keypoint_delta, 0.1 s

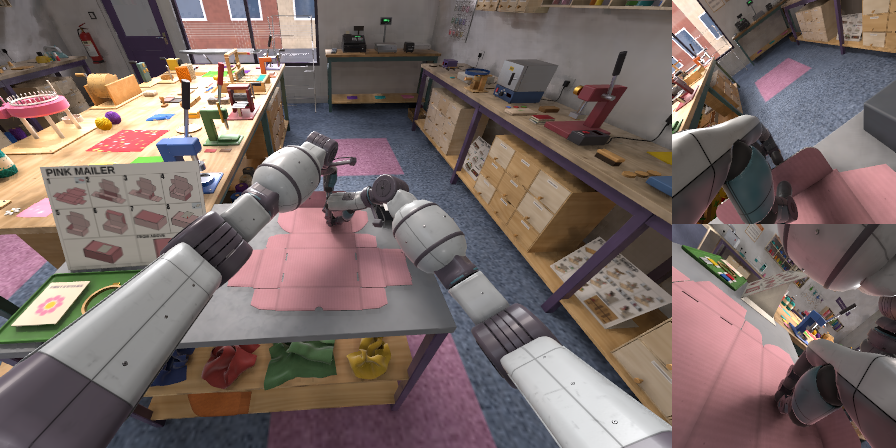R -8 583 664, -23 94 26, -92 -29 25, 0, tips 20 56 150, 30 65 155, 7 62 153. L -23 568 794, 0 99 -14, -1 -14 -99, 14, tips 24 -34 134, 26 -82 135, 9 -55 94. Base. Head 0 42. Camera 605, 0 67 75, 100 0 0

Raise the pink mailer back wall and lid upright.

R497528504507503495498501497t505525488i499477489m500491496 L500504503500493481500498472t500500499i500499500m500501500 B500500500
